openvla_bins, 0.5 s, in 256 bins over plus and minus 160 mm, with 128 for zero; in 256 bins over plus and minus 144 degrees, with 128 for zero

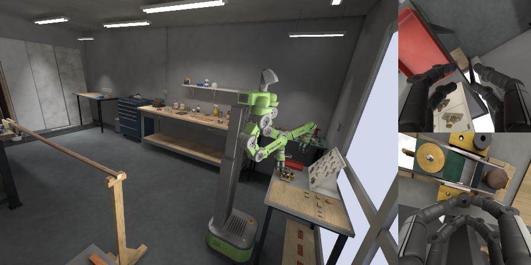R 683 318 1502, 2 98 22, -20 22 -95, 16, tips 17 -16 145, 18 16 145, -18 5 146, -18 -4 146. L 1026 178 1727, -9 95 32, 88 -7 46, 26, tips 18 21 146, 18 -21 147, -18 -21 147, -18 21 147. Base. Camera 766, 8 -94 -32

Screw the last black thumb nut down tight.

128 128 129 129 134 129 2 128 128 128 128 128 128 128 128 128 128 128 128 128 128 128 128 128 128 52 128 128 128 128 128 128 128 128 128 128 128 128 128 128 128
